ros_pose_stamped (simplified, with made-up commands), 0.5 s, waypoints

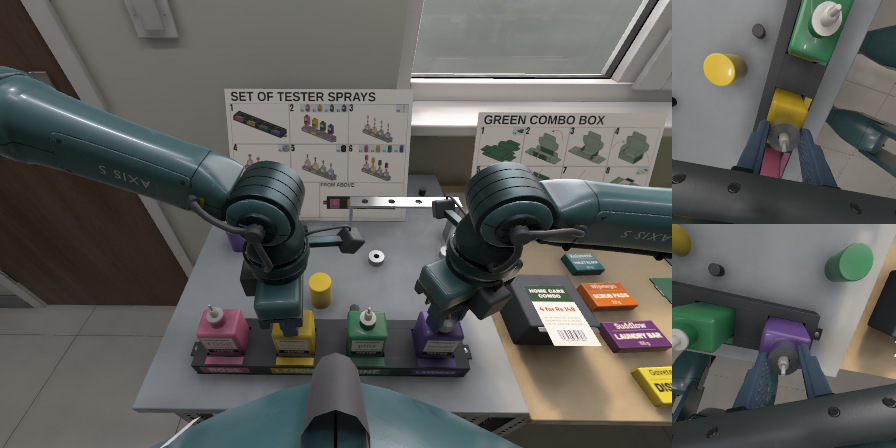R 315 -156 123, 0 0 -100, 42 -91 0, 32. L 318 63 124, 1 0 -100, -100 -7 -1, 33. Base. Head 0 45. Camera 111 0 508, 71 0 -70, 0 -100 0
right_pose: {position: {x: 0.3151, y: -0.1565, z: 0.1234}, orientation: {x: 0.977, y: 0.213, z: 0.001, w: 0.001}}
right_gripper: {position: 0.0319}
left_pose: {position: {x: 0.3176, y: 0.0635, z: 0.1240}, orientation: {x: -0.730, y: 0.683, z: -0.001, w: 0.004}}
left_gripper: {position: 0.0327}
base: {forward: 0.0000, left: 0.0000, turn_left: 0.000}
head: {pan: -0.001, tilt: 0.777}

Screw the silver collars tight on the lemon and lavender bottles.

right_pose: {position: {x: 0.3152, y: -0.1565, z: 0.1223}, orientation: {x: 0.952, y: -0.305, z: -0.003, w: -0.004}}
right_gripper: {position: 0.0012}
left_pose: {position: {x: 0.3179, y: 0.0633, z: 0.1244}, orientation: {x: -0.294, y: 0.956, z: 0.000, w: 0.001}}
left_gripper: {position: 0.0000}
base: {forward: 0.0000, left: -0.0001, turn_left: 0.000}
head: {pan: 0.008, tilt: 0.774}
